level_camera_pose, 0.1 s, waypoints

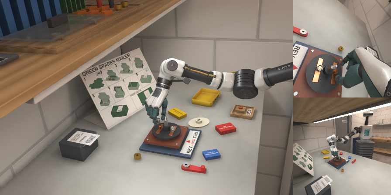R 2 659 1093, 0 100 0, -63 0 -78, 19, tips 15 23 124, 15 71 125, 6 43 74, -10 41 66, -21 39 59. Base. Camera 1620, -4 45 89, 100 8 0
R501665523500600500437500422019t500500500i500500500m500500500r500500500l500500500 B500500500

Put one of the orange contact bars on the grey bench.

R500667524500600500436500423012t500505500i500495500l499500499
